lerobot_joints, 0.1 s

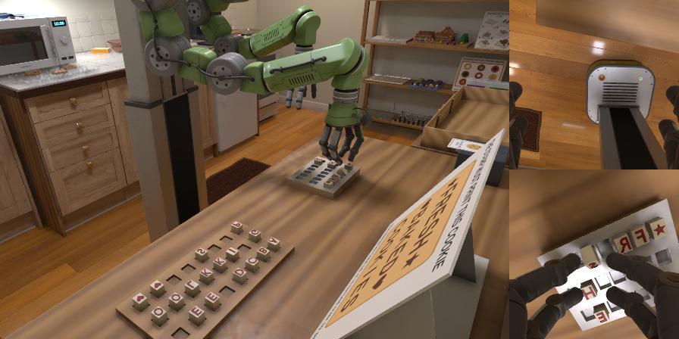R joints -12 6 58 42 131 131 -94, 566 -102 74, 3 -2 -100, -54 -84 0, 22, tips 18 -19 147, 18 19 147, -18 19 147, -18 -19 147. L joints -4 -60 91 85 113 156 -153, 344 182 127, 0 0 -100, 0 -100 0, 126, tips 18 74 147, 18 -74 147, -18 -74 147, -18 74 147. Torso joints 763. Base. Camera 773 -978 486, -42 78 -46, 89 46 -2
{"right_j1.pos": -11.8, "right_j2.pos": 5.7, "right_j3.pos": 57.9, "right_j4.pos": 41.9, "right_j5.pos": 130.9, "right_j6.pos": 131.2, "right_j7.pos": -94.0, "right_grip.pos": 18, "right_thumb_x.pos": 18.4, "right_thumb_y.pos": -19.4, "right_thumb_z.pos": 146.8, "right_index_x.pos": 18.4, "right_index_y.pos": 19.1, "right_index_z.pos": 147.0, "right_middle_x.pos": -18.4, "right_middle_y.pos": 19.2, "right_middle_z.pos": 146.6, "right_ring_x.pos": -18.4, "right_ring_y.pos": -19.1, "right_ring_z.pos": 146.6, "left_j1.pos": -3.5, "left_j2.pos": -60.0, "left_j3.pos": 91.0, "left_j4.pos": 84.8, "left_j5.pos": 113.0, "left_j6.pos": 156.0, "left_j7.pos": -153.4, "left_grip.pos": 100, "left_thumb_x.pos": 18.4, "left_thumb_y.pos": 74.0, "left_thumb_z.pos": 146.6, "left_index_x.pos": 18.4, "left_index_y.pos": -74.1, "left_index_z.pos": 146.5, "left_middle_x.pos": -18.4, "left_middle_y.pos": -74.1, "left_middle_z.pos": 146.5, "left_ring_x.pos": -18.4, "left_ring_y.pos": 74.1, "left_ring_z.pos": 146.5, "t1.pos": 762.5, "forward.pos": 0.0, "left.pos": 0.0, "turn_left.pos": 0.0}

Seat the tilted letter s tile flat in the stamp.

{"right_j1.pos": -14.0, "right_j2.pos": 0.4, "right_j3.pos": 59.6, "right_j4.pos": 47.5, "right_j5.pos": 129.8, "right_j6.pos": 126.1, "right_j7.pos": -94.5, "right_grip.pos": 17, "right_thumb_x.pos": 18.4, "right_thumb_y.pos": -19.3, "right_thumb_z.pos": 146.8, "right_index_x.pos": 18.4, "right_index_y.pos": 19.2, "right_index_z.pos": 147.0, "right_middle_x.pos": -18.4, "right_middle_y.pos": 19.1, "right_middle_z.pos": 146.6, "right_ring_x.pos": -18.4, "right_ring_y.pos": -19.8, "right_ring_z.pos": 146.5, "left_j1.pos": -3.5, "left_j2.pos": -60.1, "left_j3.pos": 91.0, "left_j4.pos": 84.9, "left_j5.pos": 113.0, "left_j6.pos": 156.0, "left_j7.pos": -153.5, "left_grip.pos": 100, "left_thumb_x.pos": 18.4, "left_thumb_y.pos": 74.0, "left_thumb_z.pos": 146.6, "left_index_x.pos": 18.4, "left_index_y.pos": -74.1, "left_index_z.pos": 146.5, "left_middle_x.pos": -18.4, "left_middle_y.pos": -74.1, "left_middle_z.pos": 146.5, "left_ring_x.pos": -18.4, "left_ring_y.pos": 74.1, "left_ring_z.pos": 146.5, "t1.pos": 762.5, "forward.pos": -0.1, "left.pos": 0.0, "turn_left.pos": 0.0}
